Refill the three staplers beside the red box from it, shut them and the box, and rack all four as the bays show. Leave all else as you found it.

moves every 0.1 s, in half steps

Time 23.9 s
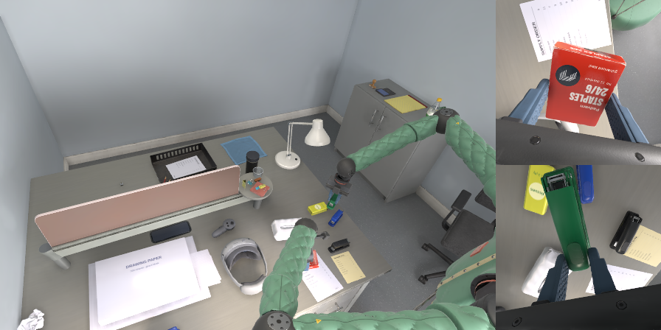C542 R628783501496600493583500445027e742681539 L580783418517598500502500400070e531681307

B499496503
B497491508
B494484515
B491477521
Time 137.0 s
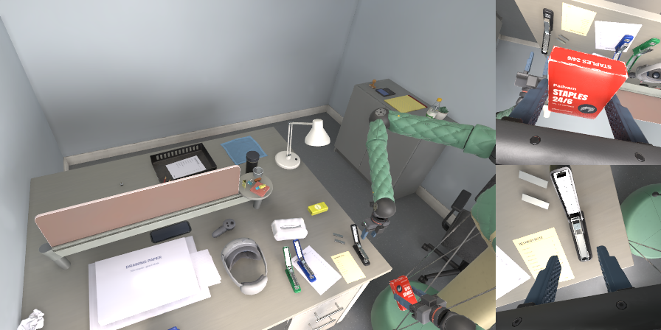C542 R667802464499600500596501527047e691709582 L665770381468553579408500462070e755694245

R502496501
hold
hold
R489500495
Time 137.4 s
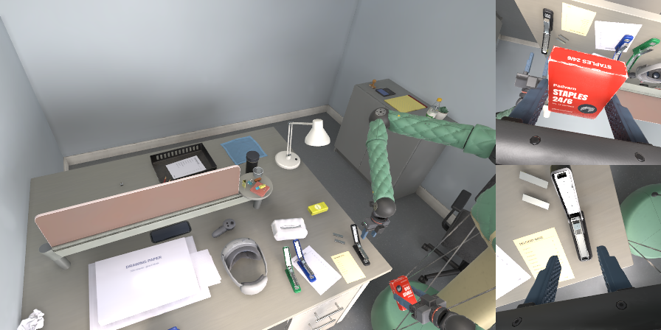C542 R667801464500600500596500527047e691709582 L665770381468553579408500462070e755694245

R471502490500498500500
R446506477500496500500
R424510468500494500500
R408510458500492500500e455504435
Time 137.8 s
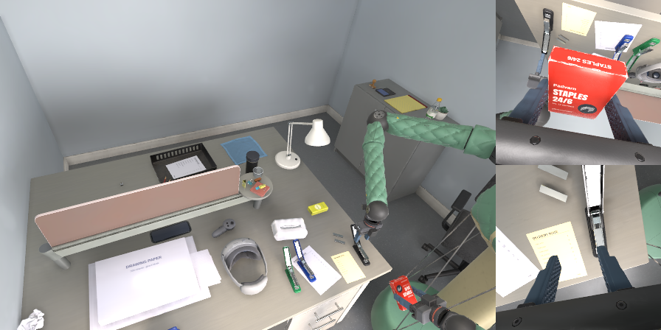C542 R656803459500600500595500530047e686710575 L665770381468553578408500462070e755694245

R404510458500492500500e454502430
R402510457499492502500e458508430
R401510459499492502500e460512427
R399510458499492502500e460512420
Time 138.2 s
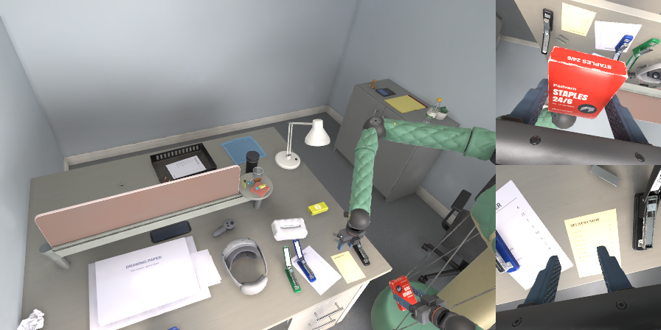C542 R634806449501600500593499536047e677711561 L665770381468553579408500462070e755694245

R398510457501492503500
R399510455501492503500
R400510456499494502500
R407510460499494502500e471518410
